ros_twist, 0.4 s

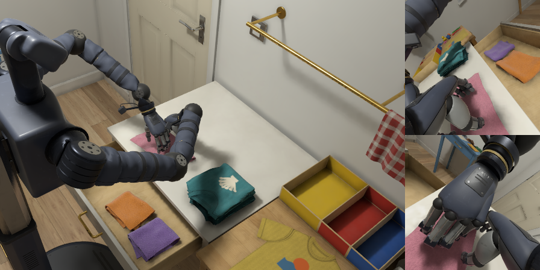R 573 51 850, 0 0 -100, -1 100 0, 62, tips 15 9 124, 21 85 125, 4 86 125, -12 86 122, -28 88 109. L 486 56 851, 0 0 -100, -1 100 0, 63, tips 15 -8 125, 21 -85 126, 4 -85 125, -13 -86 122, -27 -85 110. Base. Camera -204 -979 2095, 49 53 -69, 77 -64 6

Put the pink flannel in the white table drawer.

right_twist: {linear: {x: 0.006, y: 0.005, z: -0.049}, angular: {x: 0.00, y: 0.00, z: -0.02}}
right_gripper: {position: 0.062}
right_thumb: {thumb_x: 0.000, thumb_y: 0.000, thumb_z: 0.000}
right_index: {index_x: 0.000, index_y: 0.000, index_z: 0.000}
right_middle: {middle_x: 0.000, middle_y: 0.000, middle_z: 0.000}
right_ring: {ring_x: 0.000, ring_y: 0.000, ring_z: 0.000}
right_little: {little_x: 0.000, little_y: 0.000, little_z: 0.000}
left_twist: {linear: {x: 0.000, y: 0.008, z: -0.051}, angular: {x: 0.00, y: -0.02, z: 0.00}}
left_gripper: {position: 0.063}
left_thumb: {thumb_x: 0.000, thumb_y: 0.000, thumb_z: 0.000}
left_index: {index_x: 0.000, index_y: 0.000, index_z: 0.000}
left_middle: {middle_x: 0.000, middle_y: 0.000, middle_z: 0.000}
left_ring: {ring_x: 0.000, ring_y: 0.000, ring_z: 0.000}
left_little: {little_x: 0.000, little_y: 0.000, little_z: 0.000}
cmd_vel: {linear: {x: 0.000, y: 0.000}, angular: {z: 0.000}}
